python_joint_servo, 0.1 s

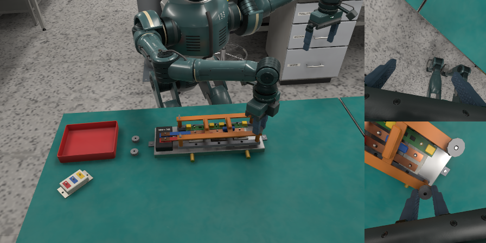R joints 98 8 -87 58 -86 97 -153, 564 -38 95, 0 0 -100, -39 92 0, 25. L joints 146 69 -120 111 116 -105 45, 360 340 197, 0 -1 -100, 8 -100 1, 110. Torso joints 245. Base. Camera 1143 -520 780, -69 27 -67, 40 92 -4
right.servo_j([1.707, 0.143, -1.524, 1.007, -1.493, 1.695, -2.669])
right.gripper.move(0.025)
left.servo_j([2.550, 1.209, -2.096, 1.936, 2.023, -1.831, 0.778])
left.gripper.move(0.110)
torso.move(0.245)
base.move(0.000, 0.000, 0.000)

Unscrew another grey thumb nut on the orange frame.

right.servo_j([1.710, 0.142, -1.531, 1.000, -1.482, 1.694, -2.154])
right.gripper.move(0.040)
